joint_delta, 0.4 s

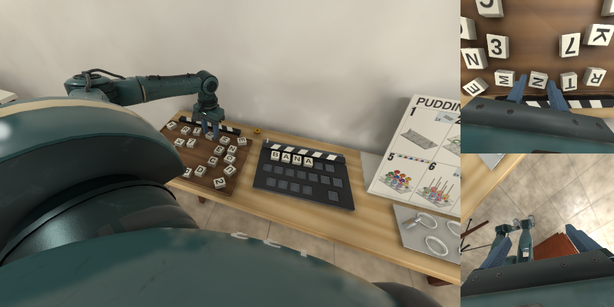R joints 89 78 -66 132 -74 107 -124, 307 -300 246, 0 1 -100, 0 -100 -1, 110. L joints 50 75 -61 85 81 -80 -161, 422 502 31, -1 1 -100, -18 98 1, 42. Torso joints 430. Base. Head 45 47. Camera 86 56 507, 48 48 -74, 70 -71 0

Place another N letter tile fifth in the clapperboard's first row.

L495497498496498508499500 B500500500
